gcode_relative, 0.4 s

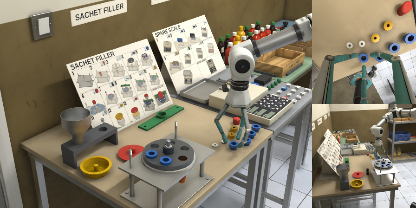R 319 -527 34, 0 0 -100, -100 -9 0, 45, tips 0 -29 199, 25 14 199, -25 15 199. Base. Camera 371 715 776, 16 -88 -44, -98 -18 -1

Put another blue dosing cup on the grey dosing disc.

G91 G1 X-0.3 Y-0.5 Z-7.4 A0.0 B0.0 C0.0 S31.5
M100 (thumb) 0.0 2.3 0.0
M100 (index) -3.8 -2.0 0.0
M100 (middle) 2.9 -1.5 0.0
